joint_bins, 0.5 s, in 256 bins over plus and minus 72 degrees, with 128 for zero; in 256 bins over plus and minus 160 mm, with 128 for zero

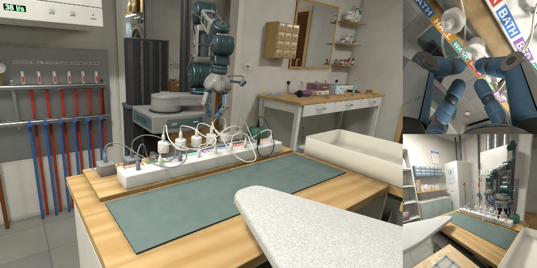R joints -74 89 -7 132 4 61 61, 320 85 964, -13 0 -99, 17 -99 -2, 25, tips 0 -22 157, 23 0 158, 0 22 157, -22 0 158. Torso joints 585. Base. Camera 1180 -541 1180, -80 53 -28, 54 84 4

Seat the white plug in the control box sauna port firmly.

128 110 134 101 122 145 190 40 128 128 128 128 128 128 128 128 128 128 128 128 128 128 128 128
